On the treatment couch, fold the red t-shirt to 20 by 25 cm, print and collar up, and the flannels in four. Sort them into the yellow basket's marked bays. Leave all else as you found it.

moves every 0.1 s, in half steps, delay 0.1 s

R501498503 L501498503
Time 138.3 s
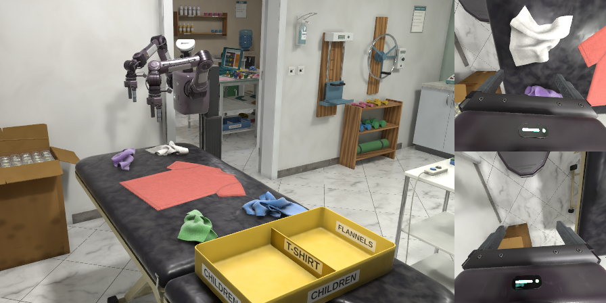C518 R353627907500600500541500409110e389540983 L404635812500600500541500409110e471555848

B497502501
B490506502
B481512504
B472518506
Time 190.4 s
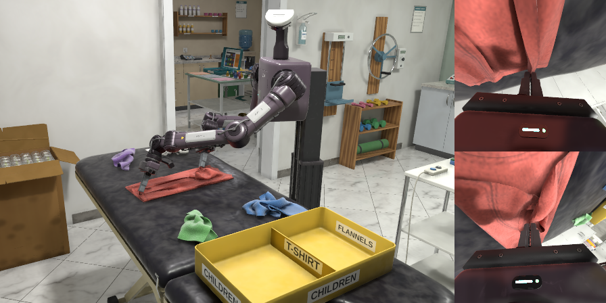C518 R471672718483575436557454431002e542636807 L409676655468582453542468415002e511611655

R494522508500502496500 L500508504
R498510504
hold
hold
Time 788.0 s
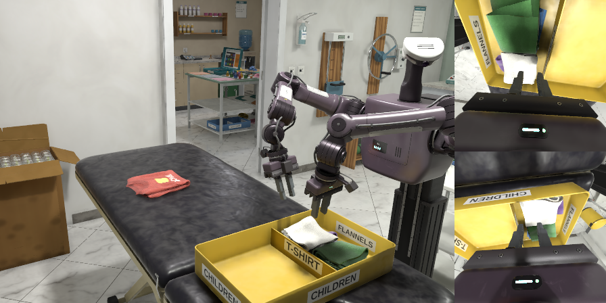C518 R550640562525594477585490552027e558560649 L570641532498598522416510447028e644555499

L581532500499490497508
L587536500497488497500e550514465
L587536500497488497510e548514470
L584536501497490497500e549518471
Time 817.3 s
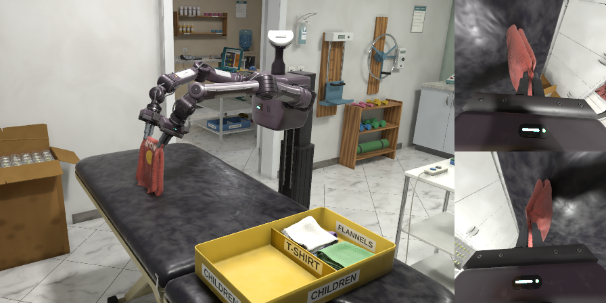C518 R408631701482583448576546546007e468566800 L427630672445583506424454453007e542566679

R456438475490500518500 L454438476489500515500
R456436477490500518500 L456436477488500517500
R457436479491502516500 L457436477491500516500
R460436481490502513500 L462436477491500516500
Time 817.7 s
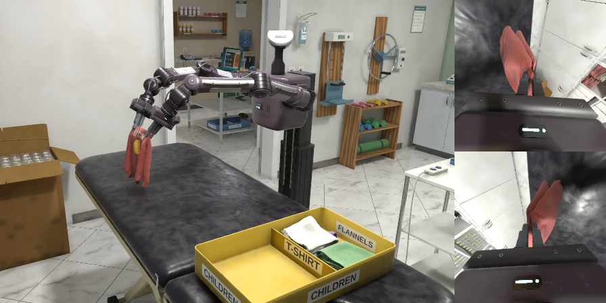C518 R397617696472577443570557543007e471565793 L416617665436577501430442457007e536565685

R466440483490500513500e527524442 L465440481492500514500e458522556
R471446487493500512500e529532443 L470446483493500512500e457534560
R478456491495502511500e522534453 L479454493493500510500e462536547
R489464495496502509500e513530469 L488464497494500508500e478532530
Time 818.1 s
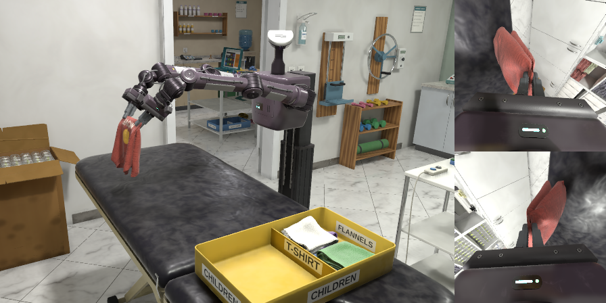C518 R389605691465571439565565539007e477568782 L407604661430571497435434461007e529568696

R497478501e504522486 L499478497e488522512
Re500514496
hold
hold
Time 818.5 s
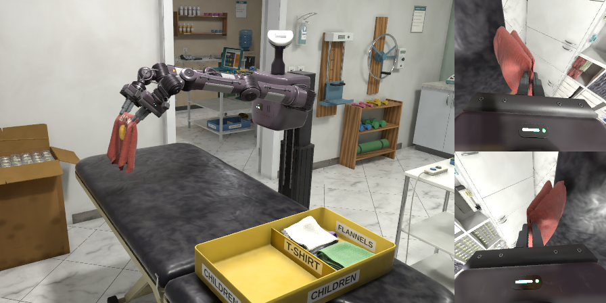C518 R387601690463569438563568538007e479571779 L405601660428569496437432462007e526571700

hold
L511500505
hold
hold
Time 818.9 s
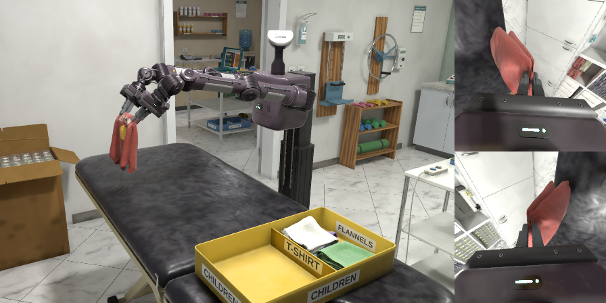C518 R387601690463569438563568538007e479571779 L405601660428569496437432462007e526571700

hold
hold
hold
hold
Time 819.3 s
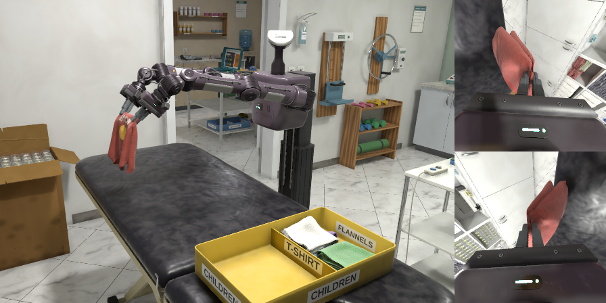C518 R387601690463569438563568538007e479571779 L405601660428569496437432462007e526571700

hold
hold
hold
hold
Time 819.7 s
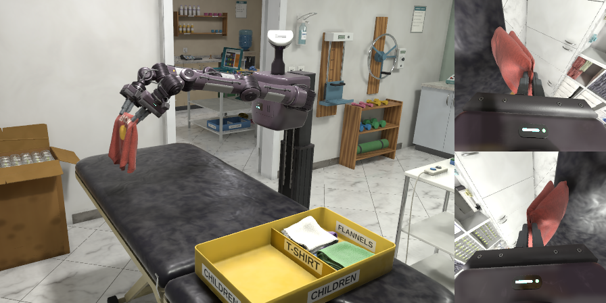C518 R387601690463569438563568538007e479571779 L405601660428569496437432462007e526571700

hold
hold
B500502500
B500505500
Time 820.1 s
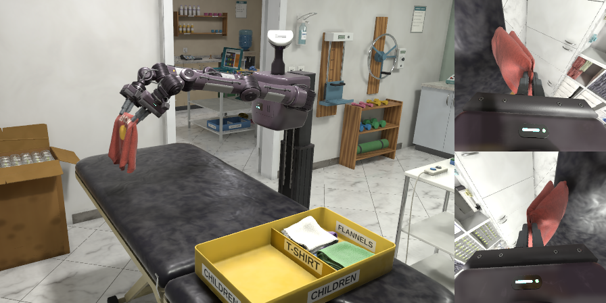C518 R387601690463569438563568538007e479571779 L405601660428569496437432462007e526571700

B501510500
B502516500
R512500503 B502521500
B502525500
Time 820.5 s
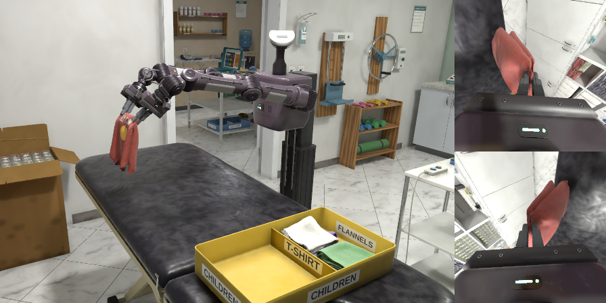C518 R389601686463569438563568537007e480571775 L407601656428569496437432462007e528571697

B502529500
B503534500
B503538500
B503542500
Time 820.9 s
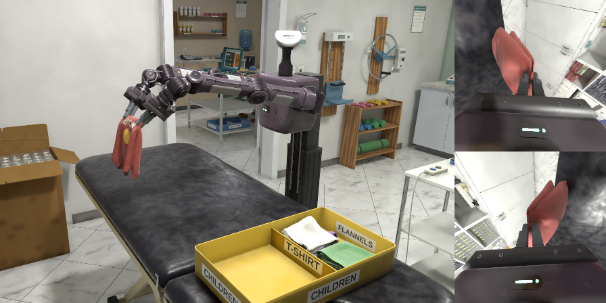C518 R395601673463569438563568538007e486571764 L413601643428569496437432462007e533571685

B503546500
B504549500
B505552500
B505555500
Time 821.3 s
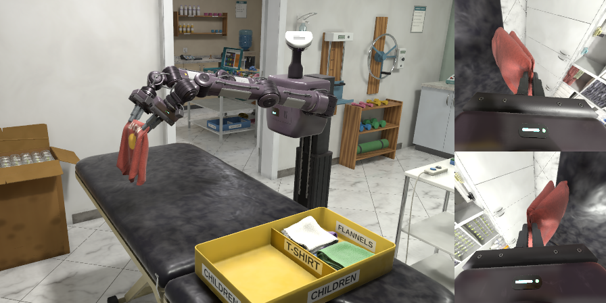C518 R404601654463569438563568538007e495571746 L422601624428569496437432462007e542571667

B505558500
B505561500
B505563500
B505565500
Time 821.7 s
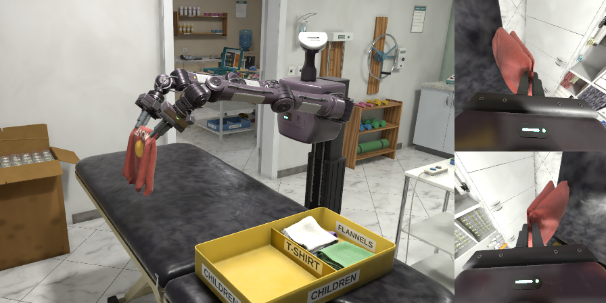C518 R416601631463569438563568538007e506571723 L434601601428569496437432462007e554571644

B505566500
B505567500
B505568500
B506568500
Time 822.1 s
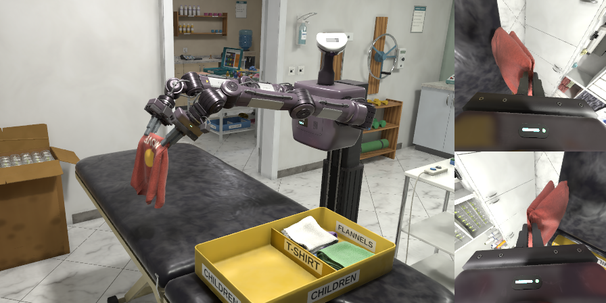C518 R429601604463569438563568538007e520571696 L447601574428569496437432462007e567571618

B506568500
B505568500
B505568500
B506566500
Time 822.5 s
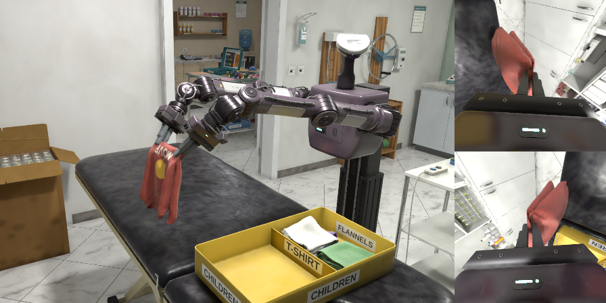C518 R443601577463569438563568538007e533571669 L461601547428569496437432462007e580571591

B506564500
B505563500
B504562500
B504559500
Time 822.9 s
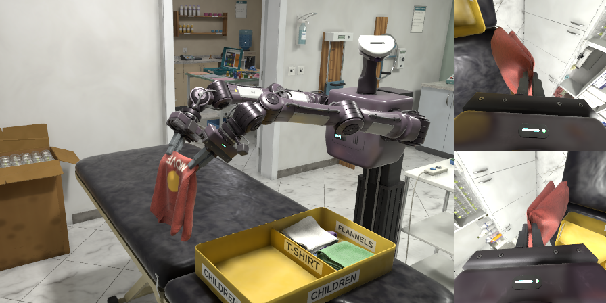C518 R456601551463569438563568538007e546571643 L473601521428569496437432462007e593571564

B505556500
B505553500
B504550500
B504546500
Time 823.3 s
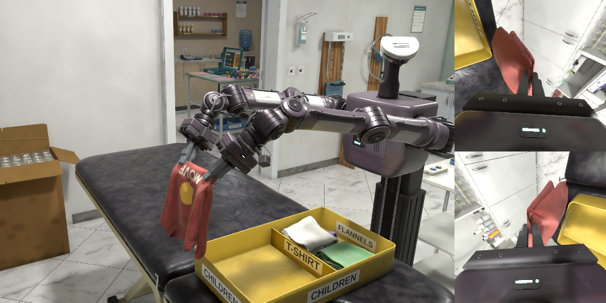C518 R467601529463569438563568538007e557570621 L485601499428569496437432462007e605571542

B503542500
B503539500
B503535500
B503531500
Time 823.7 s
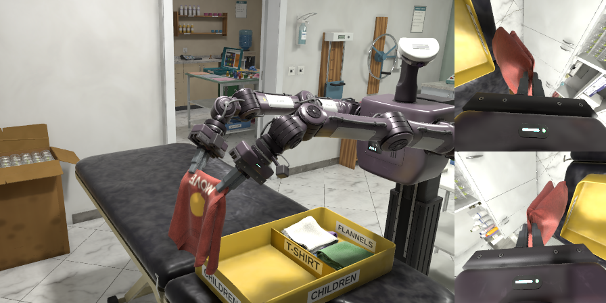C518 R475601512463569438563568538007e566570603 L493601482428569496437432462007e613571525

B502526500
B501521500
B501516500
B501511500
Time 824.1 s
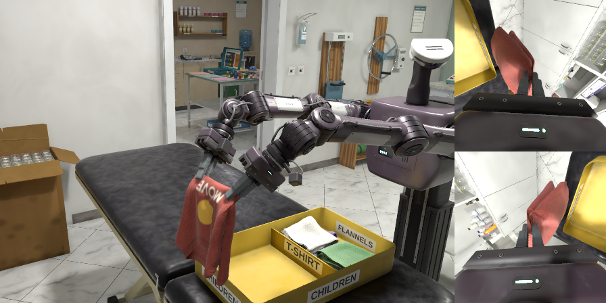C518 R480601502463569438563568538007e571571593 L498601472428569496437432462007e619571514

B501507500
hold
hold
hold
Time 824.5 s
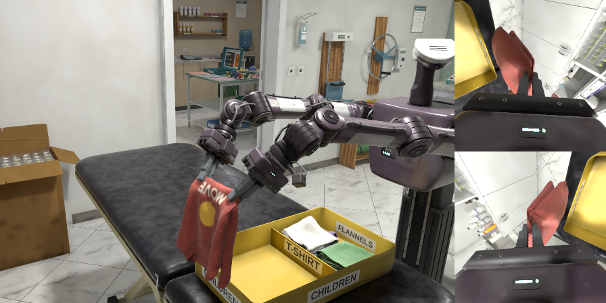C518 R481601500463569438563568538007e573570589 L499601470428569496437432462007e620571511

hold
hold
hold
hold
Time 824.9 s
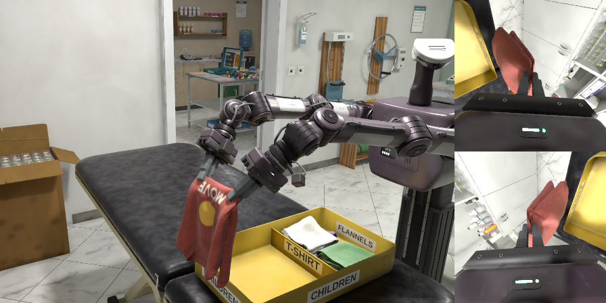C518 R481601501463569438563568538007e573570590 L499601471428569496437432462007e620571511

L511500505
R509500508
hold
hold
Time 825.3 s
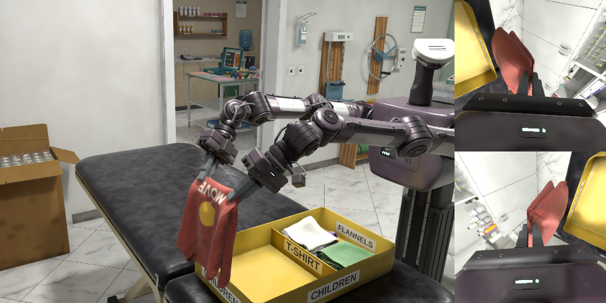C518 R481601500463569438563568538007e573570590 L499601471428569496437432462007e620571511

hold
R508502506 L511502505
R509514504 L510514502
R508530501 L509530499e494526499
R509542499e499532491 L510546498e493532501
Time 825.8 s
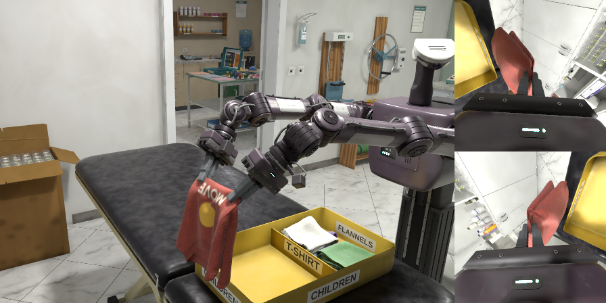C518 R481603500463569438563568538007e573571589 L499602470428569496437432462007e620571510

R508552501499500502500e499532493 L510556498501500503500e497528492
R512552507497500503500 L515552500e514504467
R520544515 L522544509498500504500e530492445
R530538522498500504500 L531538518e539500430
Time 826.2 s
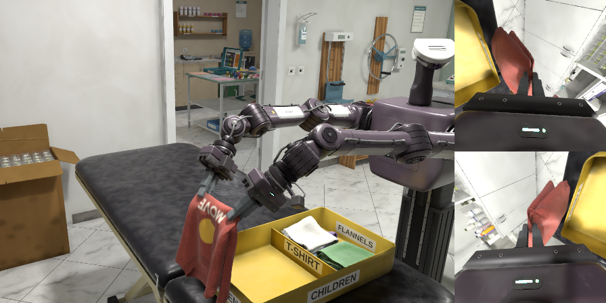C518 R481614499462568437563568537007e571574591 L499614469427569496438432462007e621574507

R539542526498500504500e456512572 L542542524497502503500e546512424
R544542525498500504500e464526563 L545544528e546520433
R544546523 L543544527499500502500
R541544522 L538544527
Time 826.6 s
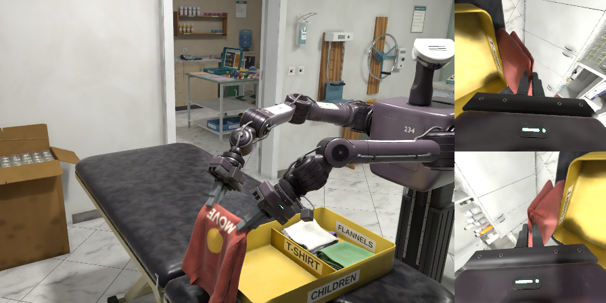C518 R488623503460567437561570536007e561574609 L506623473426567495439430464007e633575489

R540544524500498500500 L539544526
R542544524 L539542526
R542542524 L541542526
R542542524501500498500 L541542526501502498500
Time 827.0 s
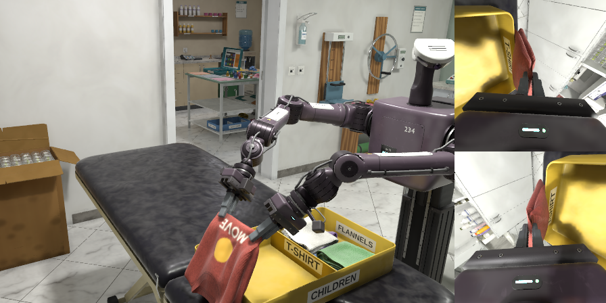C518 R496633508460567437561571536007e557577621 L514633478425566495439429463007e642579480

R542542524502500496500 L542542524503502497500
R540542524502500496500 L540542524503500497500
R542542524502500494500 L540540524502500494500
R542542524505498493500e499508513 L541542526503500493500
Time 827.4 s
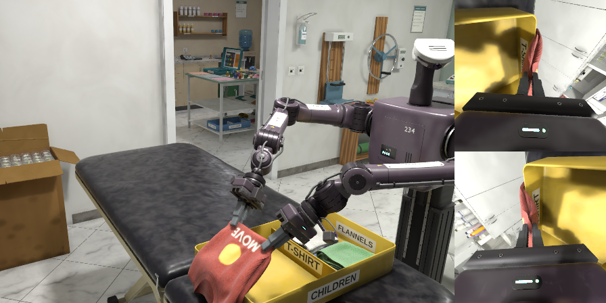C518 R505642513462568437562569537007e555581628 L523642483427568496438431462007e648583475

R541540526505498493500 L543540527505500493500
R542540524505500493500 L544542525505500493500e509508493
R544542525506500492500 L544540525506500492500e509508495
R544540525505500489500 L542538524504500491500
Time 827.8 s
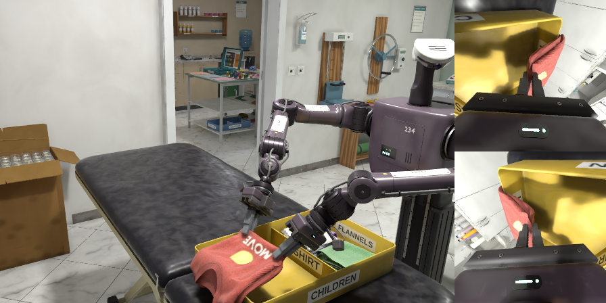C518 R513652519465572440565565539007e555583632 L532652489430572498435436460007e652585473

R537536525507500490500 L538538523505500489500
R533530521506500492500 L533530521507502490500
R526524516504500491500 L526524516506500492500
R519516511503500493500 L519516511502500494500
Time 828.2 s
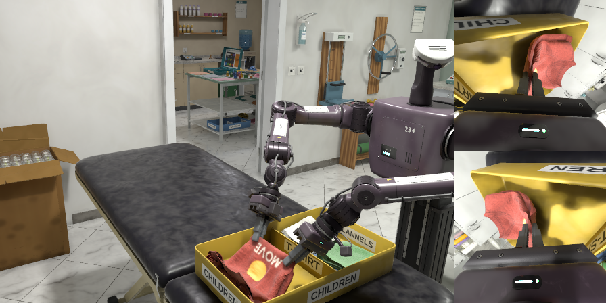C518 R521660523471577443570558542007e554585635 L539660493436577502430443458007e654587472

hold
hold
hold
R501498503
hold
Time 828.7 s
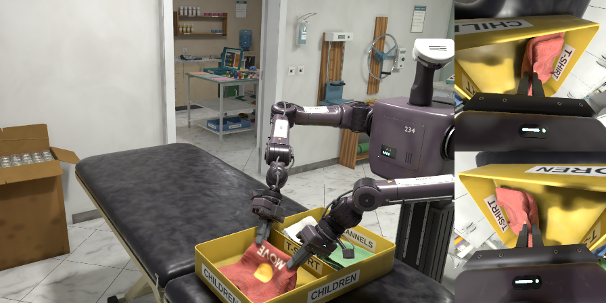C518 R524662525474579444572555543007e554586635 L542662495438578503428445457007e655588472

L501496503
hold
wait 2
R508504506503500497500 L508504506503500497500
R516512509505500493500 L515512511506500492500
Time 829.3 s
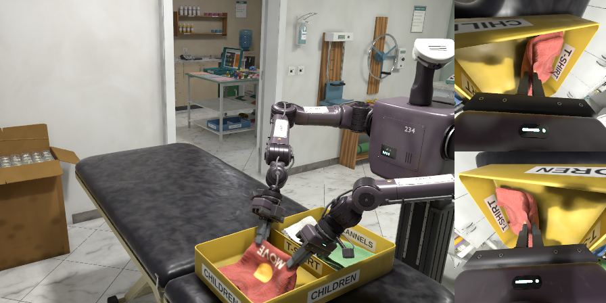C518 R524662525474578444572555543007e554586635 L542662495438578503428445457007e655588472

R525520513507500488500 L522522514507500488500
R530526517509500484500 L527526518509500484500
R529526519510500482500 L531530520510500482500
R529528519512500483500 L531528520510500482500
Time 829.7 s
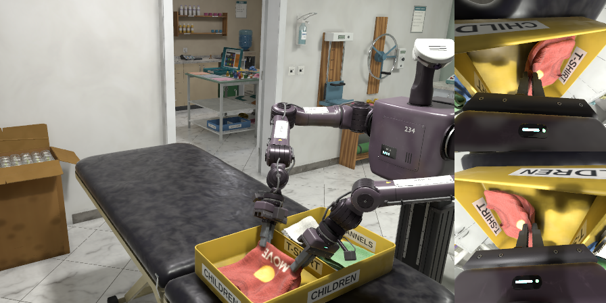C518 R528667527480583448576546545007e554587635 L546667497445583507424454454007e654589472

R530530517512500483500e502502481 L530530517511500481500
R530528517510500482500 L528528516512500481500e480502511
R522520514508500486500 L522522514508500486500
R518516510507500490500 L518514510504500491500
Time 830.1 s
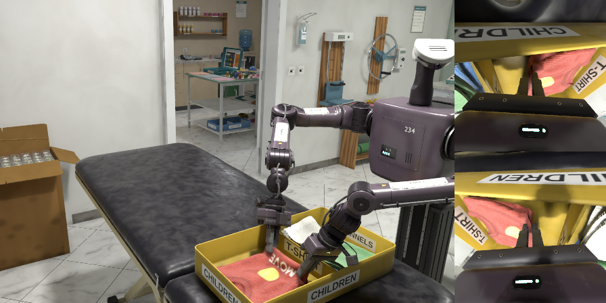C518 R534673531491589455581532548007e554587632 L552673501457589515419469451007e652590473

L511508505502500494500
R503500503501500498500 L504500502
hold
hold
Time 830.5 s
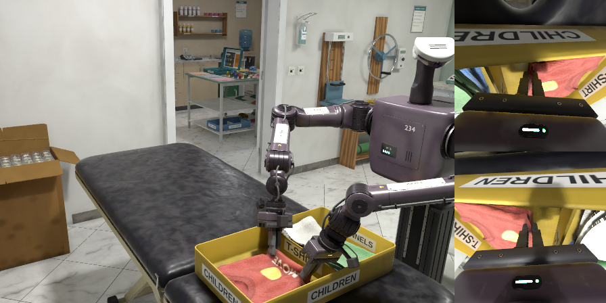C518 R536675532496591458583527549007e555588631 L554676502461591516417473450007e651590474

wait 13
R502498501500500500519 L502498501501500498519
hold
L501498503500500500500
hold
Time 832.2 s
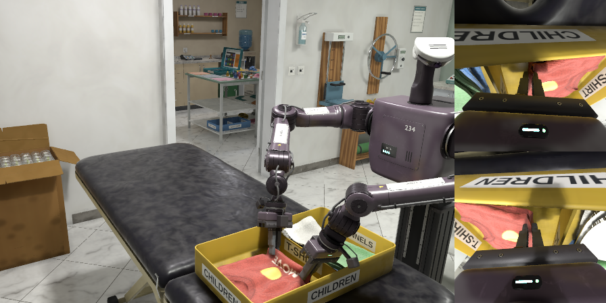C518 R536675532496591458583527549007e555588631 L554675502461591517417474450007e651590474

hold
hold
hold
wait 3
R508488506 L509488504
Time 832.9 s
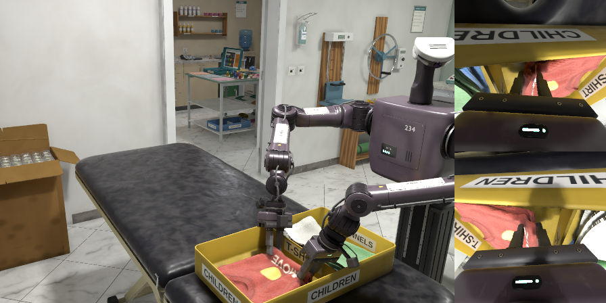C518 R536675532496591458583527549026e555588631 L554676502461591517417474450026e650590474

R515476511 L517474507
R516460513501500498500 L519458511
R515448511 L518448510503500499500
R511442505502500496500 L508444506502500496500
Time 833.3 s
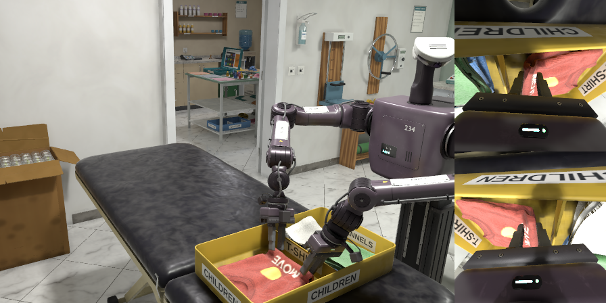C518 R538671534496591458583526549026e554586634 L556671504461591517417474450026e653588472

R504444502504500495500 L502446501501500494500
R493444495507500494500 L492444499501500492500
R485446489511502496500 L485446494500498489500
R482448486513502495500 L480448491499498487500
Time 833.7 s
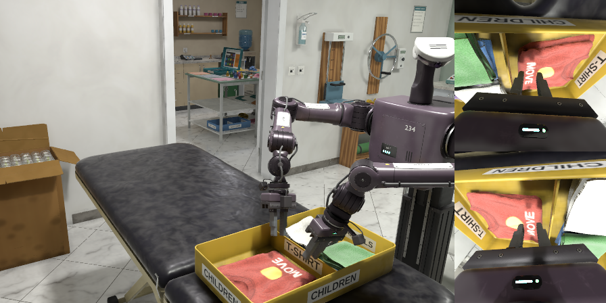C518 R538658534499592461584522550026e555580633 L556658504465592518416478450026e652582473

R480452485513502495500e512464436 L476450490499498487500
R477456483513500495500 L475456487499500487500
R474458484511500494500 L475460487499500487500e443466552
R471462481511502494500 L471464486499500487500e437458566
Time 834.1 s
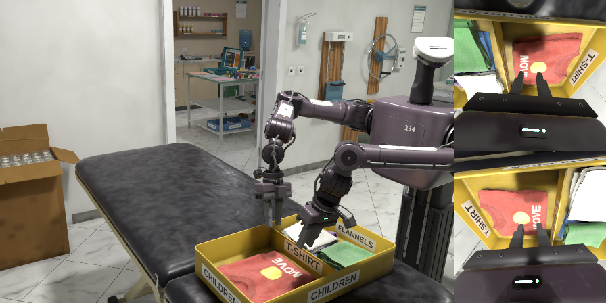C518 R533648530503595470585514551026e557573621 L551648501474595517415486449026e643576480

R469468482511502494500e540478402 L467466481499498487500e430456581
R469474482511500494500e552482390 L467472479499498487500e425474598
R469476482511500494500e565500380 L469476480500500489500e421498612
R475478483e567518390 L473480486501500492500e434516607
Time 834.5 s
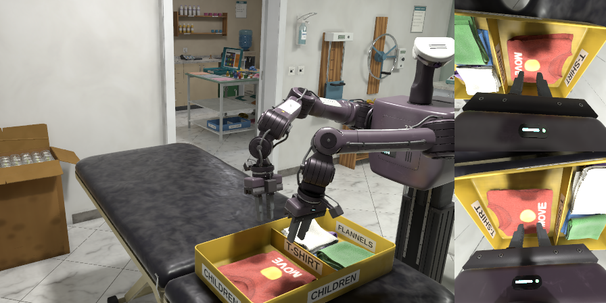C518 R526641526508597479586504551026e565567602 L543641497485597517414496448026e629567496

R482478486503500499500e553528423 L480480491500500496500
R495488496503500499500e528520460 L493486497499500497500
R503494503
hold
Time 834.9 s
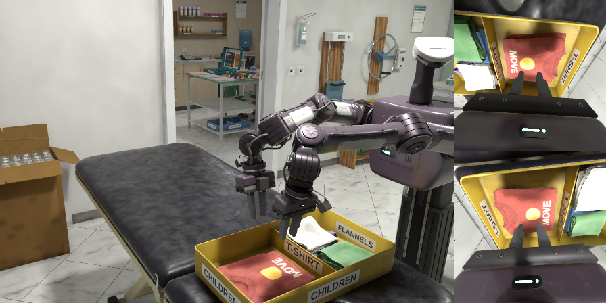C518 R521637522510598483586500552026e575570586 L538637494490598518414500449026e620569512

hold
hold
L507500503
R506500507
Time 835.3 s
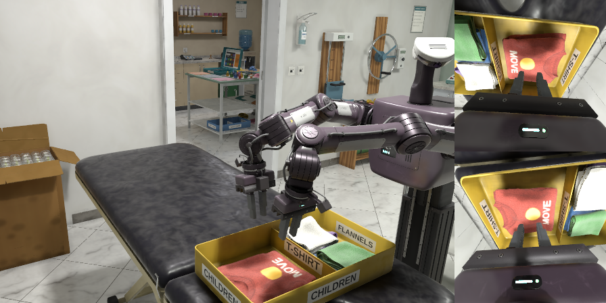C518 R521637522510598483586500552026e575570586 L538638494490598517414500449026e619570513

R509500510
hold
R506500507
hold
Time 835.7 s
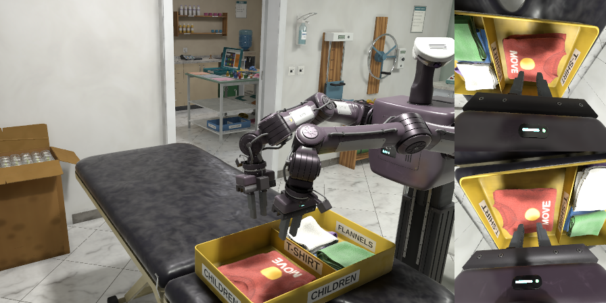C518 R521638523510598483586500551026e575569587 L538637494490598517414500449026e620569512

hold
R493510501498500510497e492504508 L499510491492500508497e506502487
R477520497494502519490e478500525 L491520481485498515490e516498468
R466530494491502527500 L482530471481498520500e524500449
